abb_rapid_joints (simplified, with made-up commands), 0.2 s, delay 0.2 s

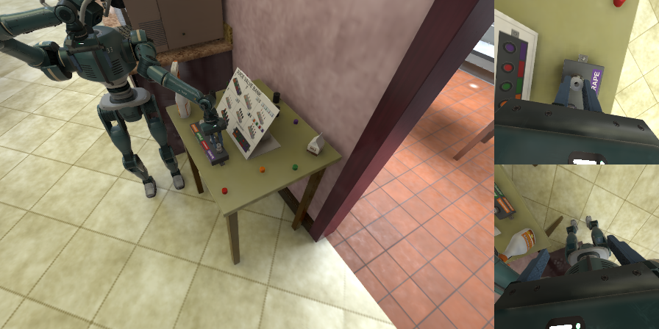R joints 135 13 -86 97 -44 97 -91, 288 16 381, 0 0 -100, 0 -100 0, 110. L joints 102 -2 123 60 79 54 131, 630 448 83, 35 6 -93, 14 -99 -1, 23. Torso joints 493. Base. Camera 1412 316 907, -59 21 -78, 33 94 1
T_ROB_R: MoveAbsJ [134.9,13.1,-86.1,97.1,-44.5,96.8,-91.4], v10, fine, tool0;
T_ROB_R: g_MoveTo 110.0;
T_ROB_L: MoveAbsJ [101.7,-2.2,122.8,59.8,78.6,54.2,130.9], v10, fine, tool0;
T_ROB_L: g_MoveTo 22.7;
Set_torso [493.3];
Set_base [0.0,0.0,0.0];

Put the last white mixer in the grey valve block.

T_ROB_R: MoveAbsJ [134.9,13.1,-86.1,97.1,-44.5,96.8,-91.5], v10, fine, tool0;
T_ROB_L: MoveAbsJ [100.9,-1.9,123.1,59.3,78.9,53.7,130.8], v20, fine, tool0;
T_ROB_L: g_MoveTo 18.4;
